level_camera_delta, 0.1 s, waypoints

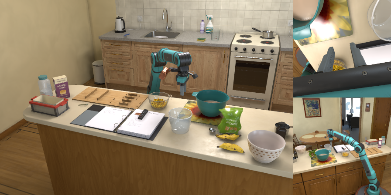R 207 746 1596, 3 100 7, -42 7 -91, 37. Base. Camera 1851, -2 44 90, 100 4 0

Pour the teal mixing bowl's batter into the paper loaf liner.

R499499500500500500500 B489580499
